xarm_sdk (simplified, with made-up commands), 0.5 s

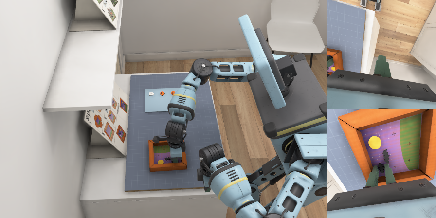R 525 30 26, 0 0 -100, 3 -100 0, 19. L 412 255 134, 0 0 -100, 0 100 0, 0. Base. Camera 580 979 1279, -1 -72 -70, -100 3 -2
right.set_servo_cartesian([525.1, 29.9, 26.5, 180.0, -0.3, 1.5])
right.set_gripper_position(147)
left.set_servo_cartesian([411.9, 254.6, 133.8, 179.8, 0.3, -179.8])
left.set_gripper_position(0)
base.move(0.0, 0.0, 0.0)

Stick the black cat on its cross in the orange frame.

right.set_servo_cartesian([513.6, -28.2, 69.0, 180.0, -0.4, 15.2])
left.set_servo_cartesian([412.1, 254.6, 134.0, 179.8, 0.3, -179.8])
base.move(0.0, -0.2, 0.0)
